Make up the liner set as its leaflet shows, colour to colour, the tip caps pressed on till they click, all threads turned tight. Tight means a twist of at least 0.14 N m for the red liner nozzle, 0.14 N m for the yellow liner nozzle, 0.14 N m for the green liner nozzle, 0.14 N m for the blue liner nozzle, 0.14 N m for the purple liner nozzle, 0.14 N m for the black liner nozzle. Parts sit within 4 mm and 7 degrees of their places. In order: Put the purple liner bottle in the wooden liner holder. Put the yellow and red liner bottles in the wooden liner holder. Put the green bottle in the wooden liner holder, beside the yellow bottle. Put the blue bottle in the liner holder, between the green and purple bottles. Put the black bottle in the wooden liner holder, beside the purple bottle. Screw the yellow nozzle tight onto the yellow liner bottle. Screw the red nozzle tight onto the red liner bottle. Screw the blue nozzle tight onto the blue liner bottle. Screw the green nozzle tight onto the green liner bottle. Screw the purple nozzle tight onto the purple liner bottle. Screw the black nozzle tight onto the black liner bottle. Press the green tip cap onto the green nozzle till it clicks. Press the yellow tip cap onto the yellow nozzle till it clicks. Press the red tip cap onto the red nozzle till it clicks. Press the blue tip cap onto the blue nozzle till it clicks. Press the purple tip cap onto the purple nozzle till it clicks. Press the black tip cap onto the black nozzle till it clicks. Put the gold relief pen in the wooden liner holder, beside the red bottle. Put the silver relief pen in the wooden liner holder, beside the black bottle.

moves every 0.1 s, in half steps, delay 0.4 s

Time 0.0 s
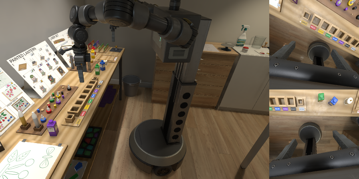C532 R466585557500600500487500599110e469509618 L438604443500600500487500599110e488517411

hold
R500506500 L500506500
R500518500e500518500 L500518500e500518500
R500536500e500536500 L500536500e500536500
R500548500e500548500 L500548500e500548500
R500552500e497550500 L500552500e498550499
R500548500e497546500 L500548500e498546499
R500540500e500540500 L500540500e500540500
R502530501e504534501 L500530500e502534501
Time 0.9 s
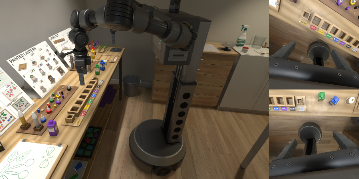C532 R466592557500600500487500599110e469516617 L439611443500600500487500599110e488524411

R502514501e504518501 Le503520502
hold
hold
hold
hold
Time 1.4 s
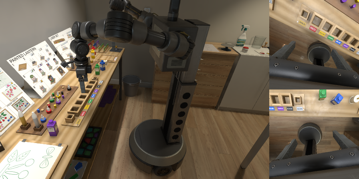C532 R466601557500600500487500599110e469526618 L438620443500600500487500599110e488533411

L529502474
L560500447
L585498423
L599500411e584498403
L604500407e595500406
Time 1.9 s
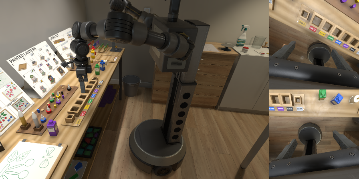C532 R466601558500600500487500599110e469526618 L440620441500600500488500599110e490533408

L605500408e605506408
L604500410e610514416
L601500410e611508432
L590500419e603508446
L571500435
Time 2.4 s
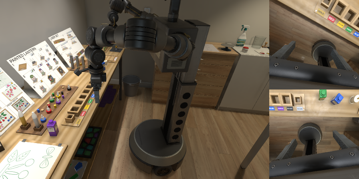C532 R466601557500600500487500599110e469526618 L466620418499600500487500599110e513534383

L541500463
hold
hold
hold
hold
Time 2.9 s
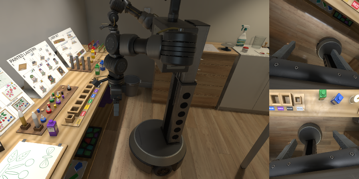C532 R467601557500600500487500599110e469526618 L486620400499600501487499599110e535537370

hold
L501500498
L501498498
hold
hold
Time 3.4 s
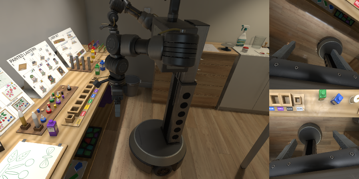C532 R466601557500600500487500599110e469526618 L486620400500600500487500599110e537537369

L500500500
hold
B504500497
L500500500 B516500487
B532499473
L489504502 B545498462
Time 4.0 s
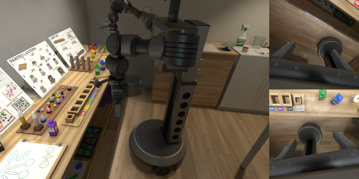C532 R466601557500600500487500599110e469526618 L487620399500600500487500599110e537537369

B551498458
R492504504 B551498460
B543499465
B531499475
B515500488
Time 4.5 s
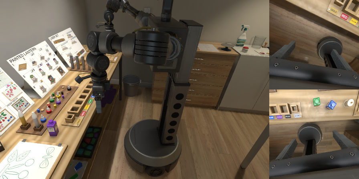C532 R452601567500600500498500600110e462526627 L456620408500600500498500600110e503537373

R507496497 L508496496
hold
hold
hold
hold
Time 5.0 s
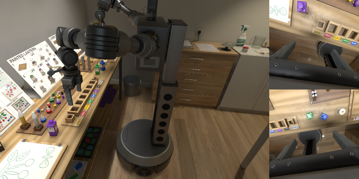C532 R442601576500600500506500600110e456526634 L434620416501600500506500600110e478537378

hold
hold
R504498498
L502500501
hold
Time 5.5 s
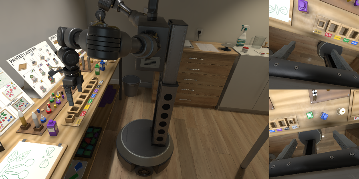C532 R442601575500600500505500600110e456526634 L434620416500600500505500600110e479538377

L489506495500498500491
L471516482500496500500
L451530469500494500479
L429544459500492500500
L415552451500490500480
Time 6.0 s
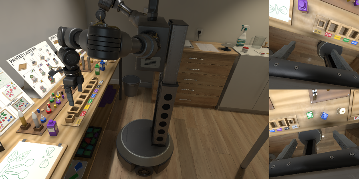C532 R443601575500600500505500600110e456526634 L434620416500600500505500600110e479537377

L412554451499490502500
L421548456499492502488e448516534
L434538462499494502500e453522531
L454524475499494502500e470526518
L479512488
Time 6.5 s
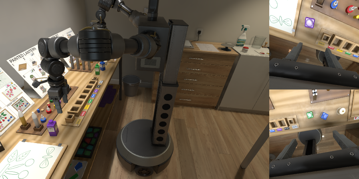C532 R443601575500600500505500600110e456526634 L415632405501600500497500600067e468543383

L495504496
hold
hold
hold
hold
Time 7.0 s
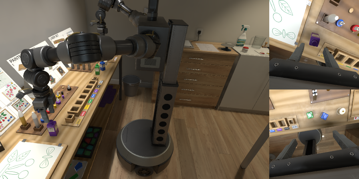C532 R443601575500600500505500600110e456526634 L405638399501600500493500600058e461547388

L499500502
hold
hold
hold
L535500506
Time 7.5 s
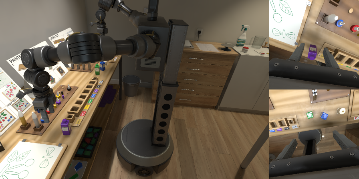C532 R443601575500600500505500600110e456526634 L405638399500600500493500600058e461547387

L571500511
L587498513
L582498512
L551500507
hold
hold
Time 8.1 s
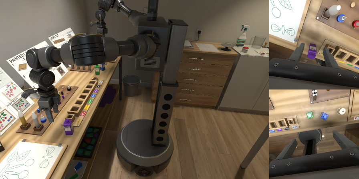C532 R443601575500600500505500600110e456526634 L414638401500600500493500600058e470548380

L499500502
L503502500
L503516500
L501536498
L500554500e490518503
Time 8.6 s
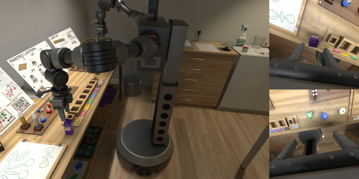C532 R443601575500600500505500600110e456526634 L423638402500600500493500600058e474549377

L499562502e488528503
L499556502e493532500
L500544500502502501466e496528499
L500526500
L501508498499500502500
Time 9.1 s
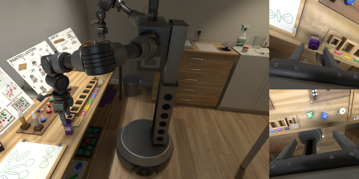C532 R443601575500600500505500600110e456526634 L423647402501600500493500600058e472553378

L500500500
hold
hold
L500494500
L500474500
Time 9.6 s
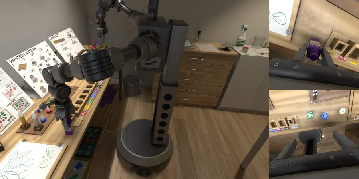C532 R443601575500600500505500600110e456526634 L423654402500600500494500600036e471557378

L501450508500504500500
L502434541500522500500
L503432581500544500500
L504452614500558497500e453462538
L506478632500566497500e432470557
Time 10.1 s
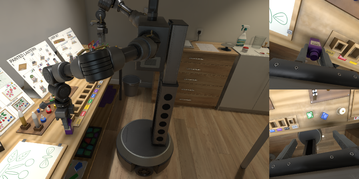C532 R443601575500600500505500600110e456526634 L423651402500600500494500600036e472555377

L504492641501568498500e424478568
L504496641501568498500e421482579
L507496638500568500500e422480592
L507496641502568501500
L506494642503568500500
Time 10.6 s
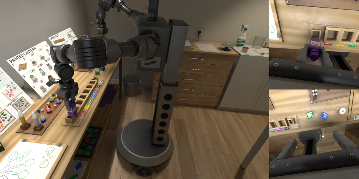C532 R443601575500600500506500600110e456526634 L424639428500600500540500592036e459547389

L506494640501568498500
L505494637500568500500e444484622
L505494637500566500500e453486627
L506496640502566501500e463492631
L507502631502562501500e473500623
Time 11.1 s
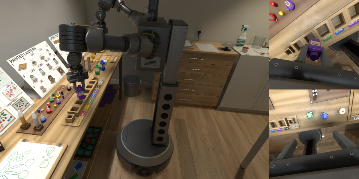C532 R443601575500600500505500600110e456526634 L426638466500600500586500550036e440543416

L504518587500542500500e483512586
L502532538500520500500e490524542
L500526510e495518514
L500510500502502501500
hold
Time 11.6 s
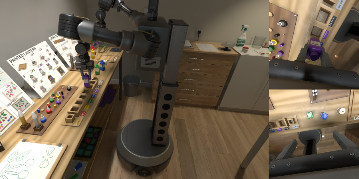C532 R443601575500600500505500600110e456526634 L427638501500600500600500494036e431542448

hold
L500506500
L498516499
L498528499
L500536500
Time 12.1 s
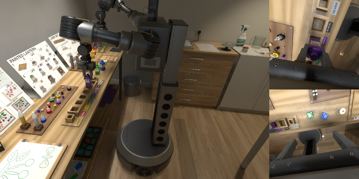C532 R443601575500600500505500600110e456526634 L427642504500600500599500488036e430545450

L502538501
L500532500
L500518500
hold
hold
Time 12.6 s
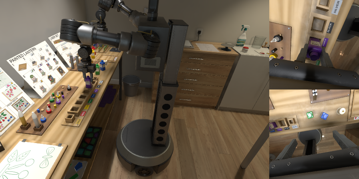C532 R443601575500600500505500600110e456526634 L427648504500600500599500488036e429549450

hold
L500500500500500500515
hold
hold
hold
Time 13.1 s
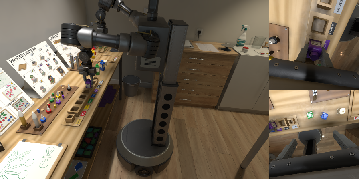C532 R443601575500600500505500600110e456526634 L427652504500600500599500488036e429553451

L500498500
hold
R493506517500516500495e511494513 L500488500
R478516548500542500500e529486531 L500466500
R463524579500570500490e545478544 L501444486
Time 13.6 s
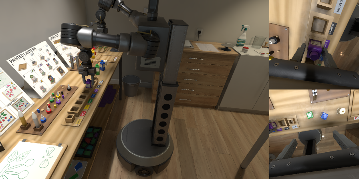C532 R443601575500600500505500600110e456526634 L427652504500600500599500488051e429553451

R454532602500592500500e553472546 L505430459
R447536615500604500491e548486547 L508436424
R444536615500608503500e534516549 L509458391
R443536614502606501492e522538548 L509474371
R443540617502606501500e514546542 L510480367e552482373
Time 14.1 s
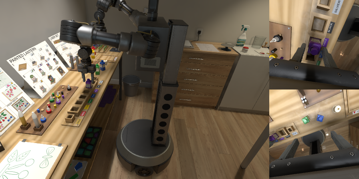C532 R437605587501600500542500591097e464522642 L427644502500600500599500488051e430544446

R445540618502608501491e510544534 L511478368e562484377
R448538617502608501500e502542524 L512478371e570490383
R446538616502606501492e494542515 L511478368e579496387
R444540615502606501500e485542507 L511478368e586500394
R445546614502606501496 L510480369e590506402
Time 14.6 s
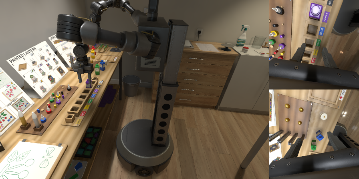C532 R422615618501600500599499515073e470530653 L429634471500600501599500488051e443538413

R448556610502608501500 L511480368e593514412
R454560595502598501500 L509480381e586514429
R462560576502584501500 L508482397e571516445
R475544549502556501500 L505488427e548508468
R488522521502526501500 L502494467e518504488
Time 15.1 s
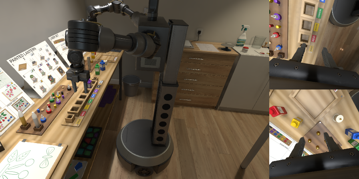C532 R408627649501600499566499425058e465542654 L432628436500600501599500488051e466539385

hold
hold
hold
hold
hold
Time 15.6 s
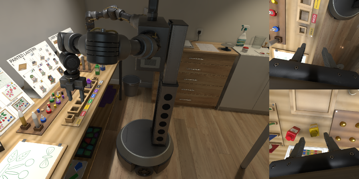C532 R401637664501600500519500402058e459552650 L434625417500600501599500488051e477541377

R500498497
L500500500
R498500499
hold
hold
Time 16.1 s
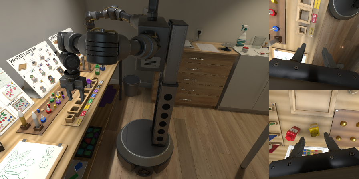C532 R401637664500600500519500402058e459552650 L434625417500600500599500488051e477541377

R500518500
R500538500
R500556500500502500500
R498564499
R498558499500502500500
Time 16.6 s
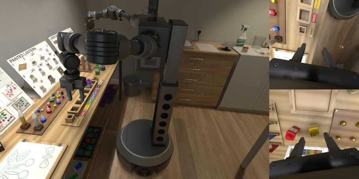C532 R401638663500600500519500402058e459552649 L434625417500600500599500488051e477541377

R498544499500502500466
R500524500
hold
R500500500
hold
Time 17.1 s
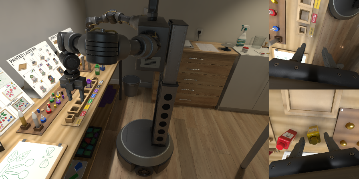C532 R401652663501600500518500402058e457562648 L434625417500600500599500488051e477541377

hold
R500496500
R500478500
R504452498
R515420493
R528398485
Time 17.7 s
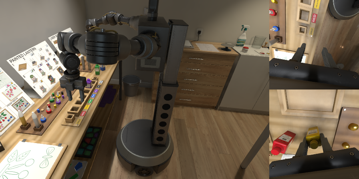C532 R401654663501600500517500402035e457562648 L434625417500600500599500488051e477541377

R537384480500500500500
R542382476e549420528
R550390472e555414522
R564406462e560424523
R584438452e575450536
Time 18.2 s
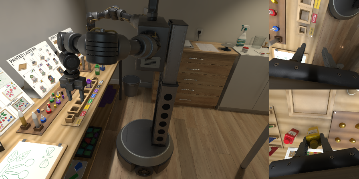C532 R405633660500600500517500402035e465548655 L434625417500600500599500488051e477541377

R602472443e580470543
R612490440e578486542
R609494441e569500537
R592496448e553506529
R572496458e537500517
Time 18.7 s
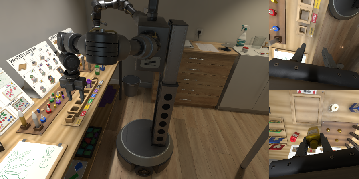C532 R424613649499600501517501402035e483532663 L434625417500600500599500488051e477541377

R540498475e520496507
R514500491e506496502
hold
hold
hold
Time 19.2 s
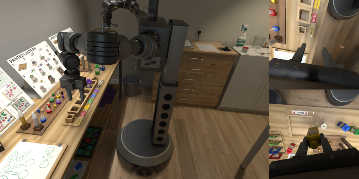C532 R446612638500600500517501402035e496532670 L434625417500600500599500488051e477541377

hold
R503498500
hold
hold
hold
B500500499
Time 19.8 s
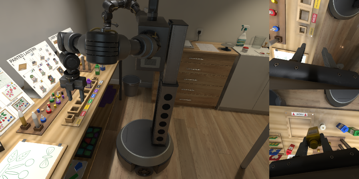C532 R446612638500600500517500402035e496532670 L434625417500600500599500488051e477541377

B501500494
B501500487
R500500500 B501500480
B502500474
R503500502 B503500468
L499500502 B503500461
